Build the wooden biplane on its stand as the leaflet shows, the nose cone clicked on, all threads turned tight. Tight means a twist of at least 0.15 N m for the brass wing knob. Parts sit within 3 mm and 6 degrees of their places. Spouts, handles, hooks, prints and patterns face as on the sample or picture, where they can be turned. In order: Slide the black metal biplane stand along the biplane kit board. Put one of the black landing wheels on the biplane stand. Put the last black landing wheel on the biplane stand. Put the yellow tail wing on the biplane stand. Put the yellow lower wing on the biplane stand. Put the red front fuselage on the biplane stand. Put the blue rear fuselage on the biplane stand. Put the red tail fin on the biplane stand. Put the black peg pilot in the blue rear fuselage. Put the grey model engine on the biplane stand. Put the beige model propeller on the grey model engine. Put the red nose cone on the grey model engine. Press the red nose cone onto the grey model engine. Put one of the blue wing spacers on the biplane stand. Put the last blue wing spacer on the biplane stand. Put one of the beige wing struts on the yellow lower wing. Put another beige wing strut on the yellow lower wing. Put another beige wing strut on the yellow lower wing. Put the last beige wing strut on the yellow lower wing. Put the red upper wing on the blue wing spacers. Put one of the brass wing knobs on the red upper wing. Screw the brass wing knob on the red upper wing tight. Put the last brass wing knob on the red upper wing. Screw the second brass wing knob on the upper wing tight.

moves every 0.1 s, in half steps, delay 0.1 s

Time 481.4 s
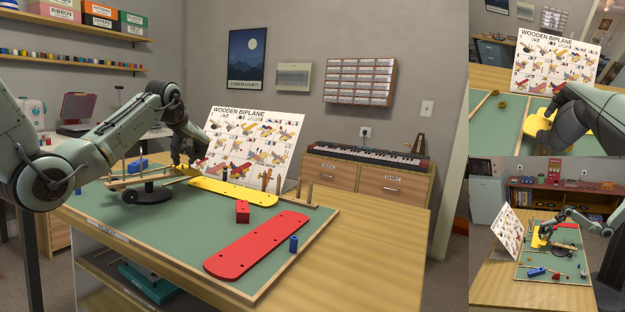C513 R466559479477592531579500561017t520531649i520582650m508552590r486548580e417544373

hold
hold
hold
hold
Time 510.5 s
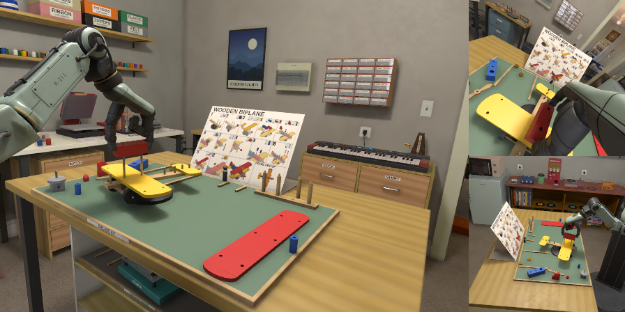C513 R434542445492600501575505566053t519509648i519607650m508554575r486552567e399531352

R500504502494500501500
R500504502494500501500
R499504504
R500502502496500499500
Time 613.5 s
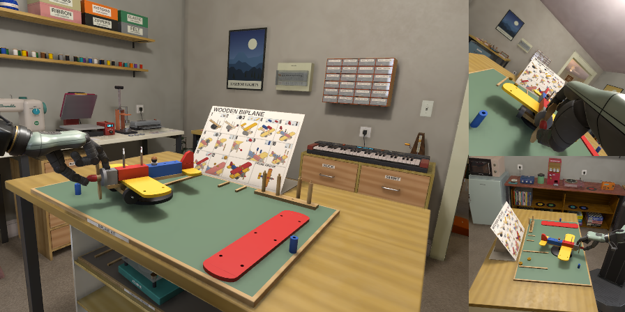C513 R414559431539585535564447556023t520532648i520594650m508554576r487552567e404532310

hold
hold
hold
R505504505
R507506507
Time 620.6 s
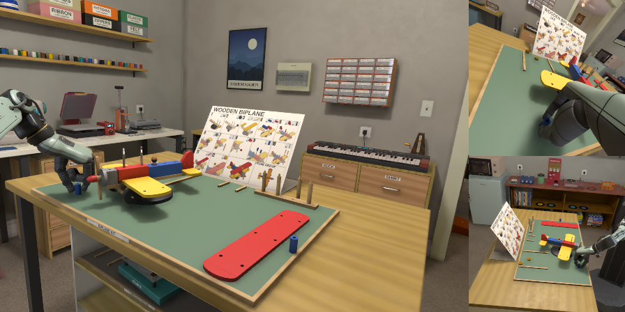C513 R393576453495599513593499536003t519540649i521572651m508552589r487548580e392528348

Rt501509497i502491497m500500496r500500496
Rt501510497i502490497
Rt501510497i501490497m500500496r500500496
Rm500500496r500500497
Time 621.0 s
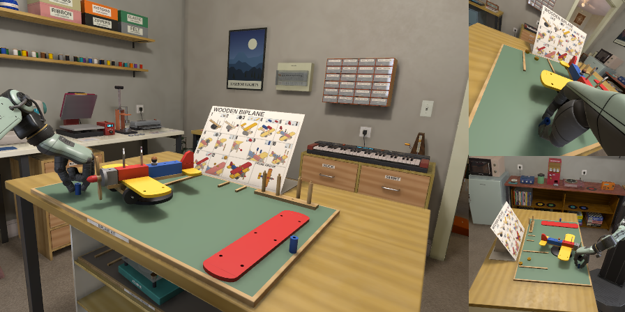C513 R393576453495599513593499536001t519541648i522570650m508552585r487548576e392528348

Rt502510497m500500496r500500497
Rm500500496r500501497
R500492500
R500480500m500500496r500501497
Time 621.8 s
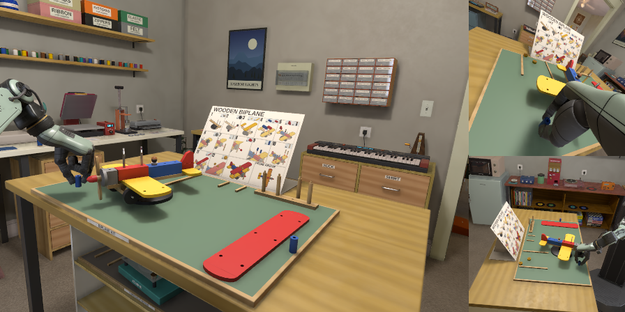C513 R395566453495599514594499535001t519542648i521570650m508553576r487550568e393528349

R555418488500508500500r500501499
R560420485498510498500
R564424484498510498500
R568428484500510500500
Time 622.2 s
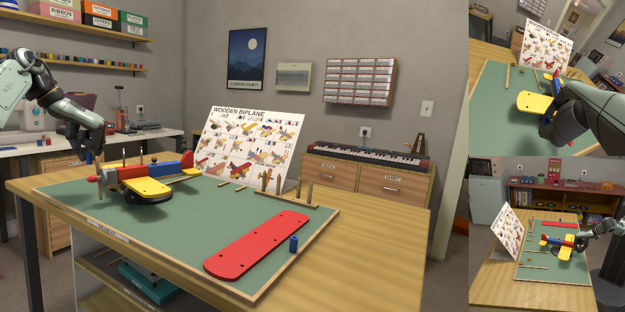C513 R405550450496599514595499530001t519542648i521570650m508554576r487551567e394527351

R572434483500510500500
R575438482498510500500
R568458482498510500500
R558488486500508500500
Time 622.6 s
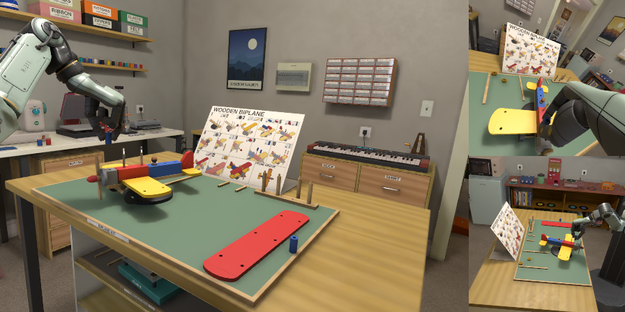C513 R421534446497599514597500523001t519542648i521570650m508554576r487551567e398526355

R538508491
R517516495
R502516498
R498512500498502498500
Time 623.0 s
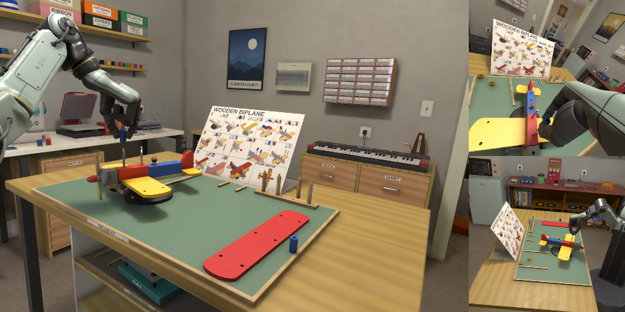C513 R430535444497599514598500520001t519542648i521570650m508554576r487551567e401527354

R500508500
R500504500500500500500
R500500500
hold
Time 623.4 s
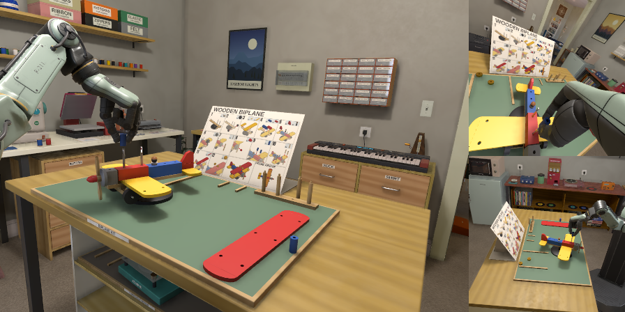C513 R430536444498599514598500519001t519542648i521570650m508554576r487551567e401527353

hold
hold
R500502500
R500504500502500498500
R500506500503500496500
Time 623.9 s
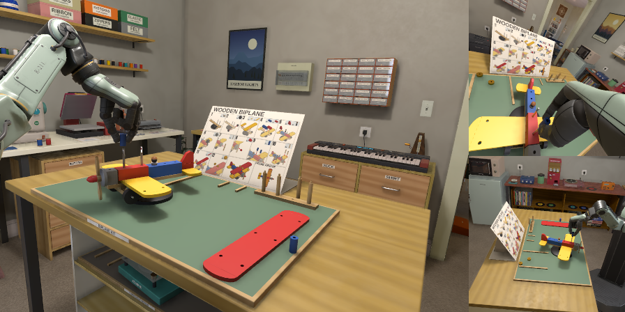C513 R430537444498599514598499519001t519542648i521570650m508554576r487551567e401527353

R498506500
R498508500
R500510500
R500510500
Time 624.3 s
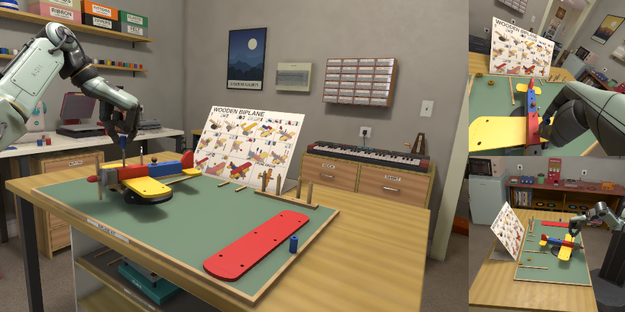C513 R430538444499599515598498519001t519542648i521570650m508554576r487551567e401527352

R502508500500500502500
R502506500499500504500
R504506501499500504500
R504508501499500504500
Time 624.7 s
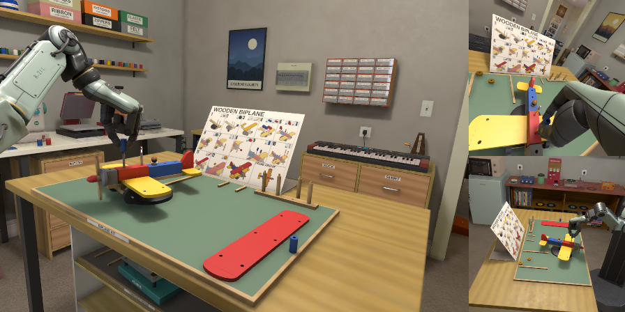C513 R430540444497599514598500519001t519542648i521570650m508554576r487551567e401527351

R502508500499500504500
R502510498
R502512500
R500510500500500498500
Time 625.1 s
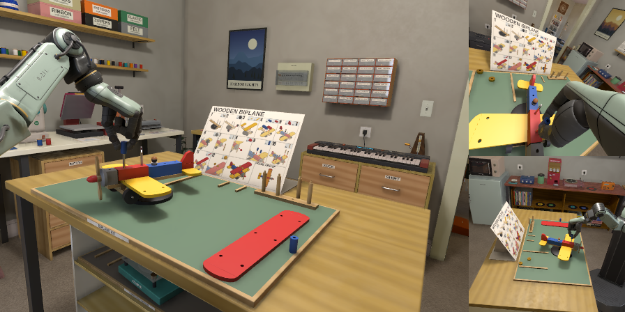C513 R430542444495599514598502519002t519541648i521570650m508554576r487551567e401528351

R498508500501500496500
R498506500501500496500
R496506499503500496500
R496504499503500496500
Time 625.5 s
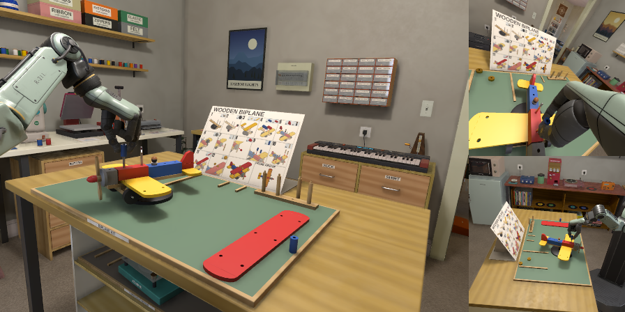C513 R430544444498599515598499519002t519541648i521570650m508554576r487551567e401528349

hold
hold
Rt503510497
hold
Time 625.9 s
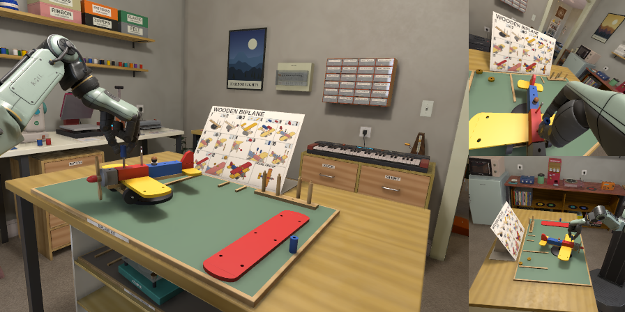C513 R430544444499599515598498519002t520541648i521570650m508554576r487551567e401528349

hold
R500504500
R500508500
R500510500
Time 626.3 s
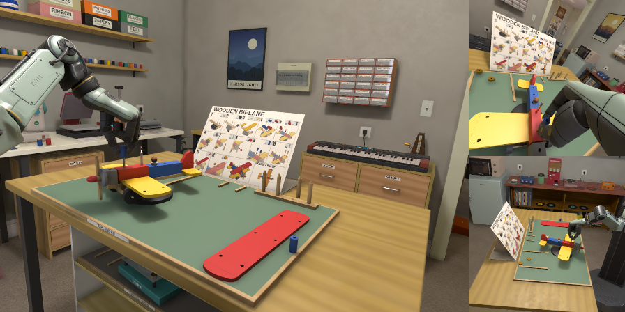C513 R430545444499599515598498519002t520541648i521570650m508554576r487551567e401528348

R500510500
R500512500
R500512500
R500510500
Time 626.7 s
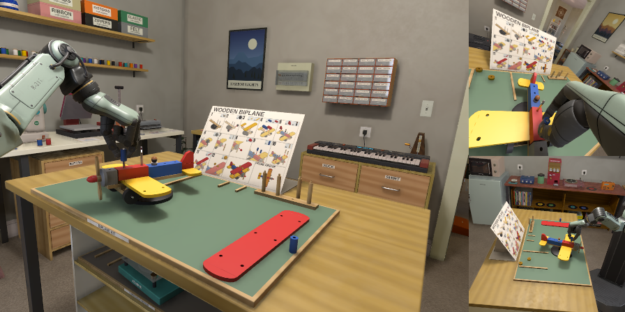C513 R430547444499599515598498519002t520541648i521570650m508554576r487551567e401529347

R500510500
R500510500
R500510500
R500512500
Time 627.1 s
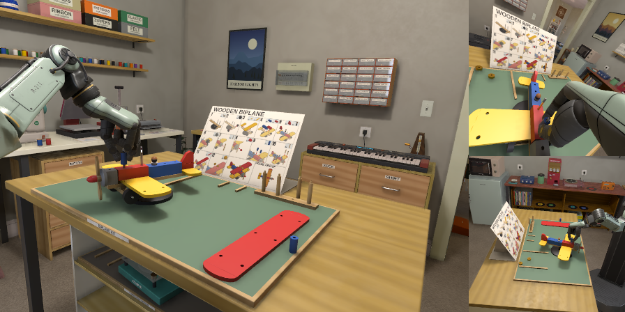C513 R430550444499599515598498519002t520541648i521570650m508554576r487551567e401529346

R500512500500500502500
R500510500
hold
hold
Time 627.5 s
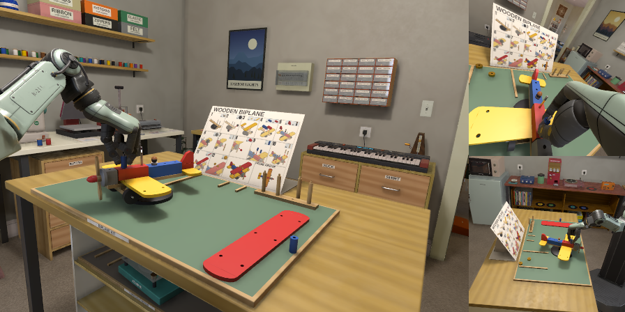C513 R430551444498599515598499519002t520541648i521570650m508554576r487551567e401529346

hold
R500502500
R500502500502500498500
hold
R498502500
R500504500502500500500
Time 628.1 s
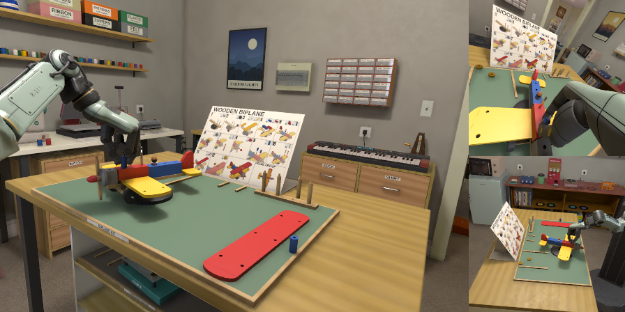C513 R430551444499599516598498519002t520541648i521570650m508554576r487551567e401529345

R500502500
R500502500500500500500
hold
hold
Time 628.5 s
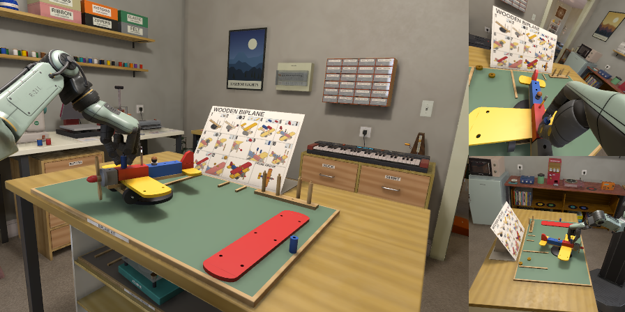C513 R430552444499599517598498519002t520541648i521570650m508554576r487551567e401529344

Rt500507498i501494498
Rt500502500i500498500
Rt500499500i500501500
hold
Rt500499500i500501500
Ri500501500
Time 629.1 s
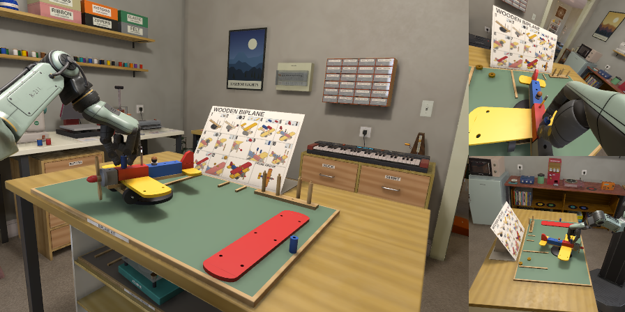C513 R430552444499599517598498519004t520539648i521572650m508554576r487551567e401529344

Rt500496500i499504500
Rt500492500i499508500m500499505r500498505
Rt500493500r500497507
Rt500496500m500499509r500497508
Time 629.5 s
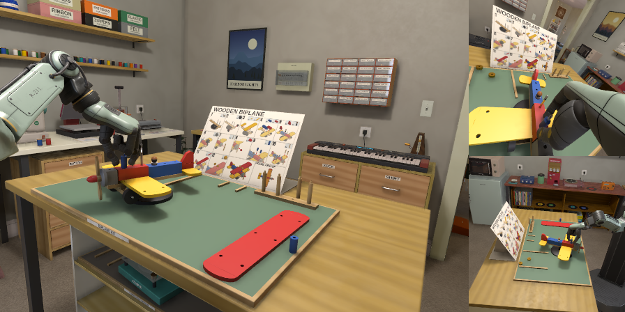C513 R430552444499599517598498519014t520533648i521579650m508553580r487549572e401529344

Rr500499507
Ri500501500m500501505r500500505
Rm500500503
Rm499500503
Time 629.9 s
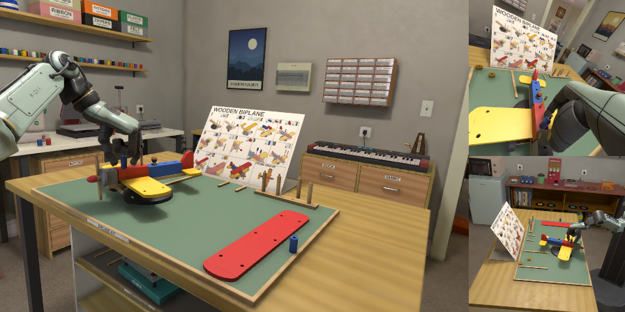C513 R430552444499599517598498519016t520531648i521581650m508552588r487548579e401529344

Rr500500501
Rm500500502
hold
R500496498
R499484496
R504472491
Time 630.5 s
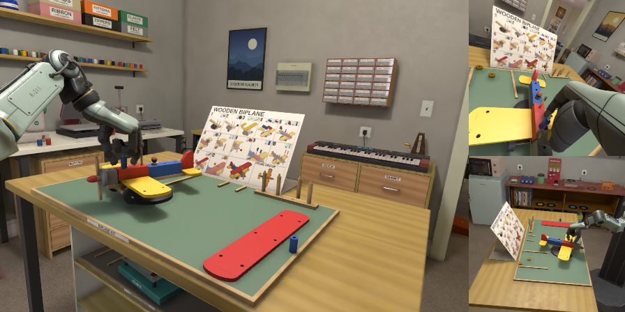C513 R430550443499599517598498519016t520531648i521581650m508552590r487548580e401529345

R519464475500498500500
R537468456500496502500
R560494442499494504500
R575518435497494504500
